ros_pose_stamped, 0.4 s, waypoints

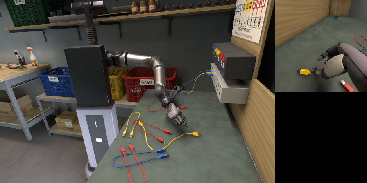R -403 -577 75, -13 -72 -69, -98 18 0, 13, tips 12 21 105, 13 57 105, 6 36 62, -8 34 55. Base. Camera -1060 -458 521, 91 14 -39, 12 -99 -7
pose: {position: {x: -0.4025, y: -0.5774, z: 0.0753}, orientation: {x: 0.587, y: -0.706, z: 0.254, w: 0.304}}
gripper: {position: 0.0126}
thumb: {thumb_x: 0.0124, thumb_y: 0.0215, thumb_z: 0.1048}
index: {index_x: 0.0127, index_y: 0.0573, index_z: 0.1054}
middle: {middle_x: 0.0056, middle_y: 0.0362, middle_z: 0.0621}
ring: {ring_x: -0.0082, ring_y: 0.0339, ring_z: 0.0551}
base: {forward: 0.0000, left: 0.0000, turn_left: 0.000}

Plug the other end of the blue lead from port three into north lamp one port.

pose: {position: {x: -0.3623, y: -0.5675, z: 0.0869}, orientation: {x: 0.544, y: -0.743, z: 0.220, w: 0.322}}
gripper: {position: 0.0113}
thumb: {thumb_x: 0.0124, thumb_y: 0.0225, thumb_z: 0.1048}
index: {index_x: 0.0127, index_y: 0.0563, index_z: 0.1054}
middle: {middle_x: 0.0056, middle_y: 0.0363, middle_z: 0.0618}
ring: {ring_x: -0.0088, ring_y: 0.0333, ring_z: 0.0545}
base: {forward: 0.0000, left: -0.0001, turn_left: 0.000}
